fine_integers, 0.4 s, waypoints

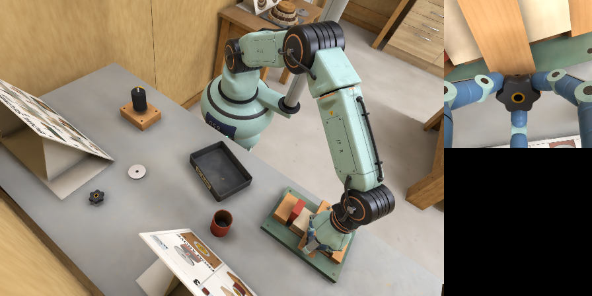R 368 480 933, 0 0 -100, 79 61 0, 32, tips 0 -24 145, 21 11 145, -20 13 145. Base. Camera 757 289 1609, -59 -22 -77, -51 85 16
36777,48034,93324,13886,28175,19,3177,0,-2417,14504,2057,1141,14521,-2007,1309,14546,0,0,0

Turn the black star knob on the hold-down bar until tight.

36757,47856,93425,25164,18905,-43,1749,0,-1914,14321,1004,722,14026,-1207,509,14146,-18,-25,1
